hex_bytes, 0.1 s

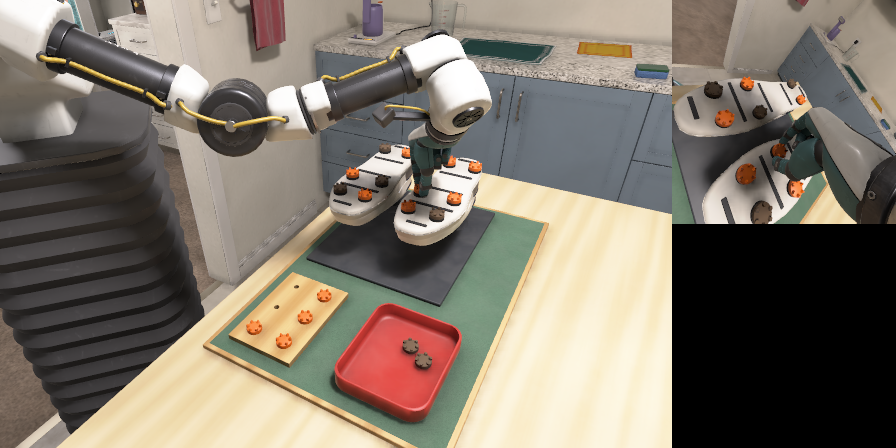R 134 429 752, 0 100 0, -10 0 100, 10, tips 15 29 124, 15 63 125, 6 44 73, -10 40 65, -21 39 59. Base. Camera 1445, -2 56 83, 100 4 0

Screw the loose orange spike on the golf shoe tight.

8008077FF8008019E7FFF8008008008017ED7FF8008008008008007F0800800800800800800
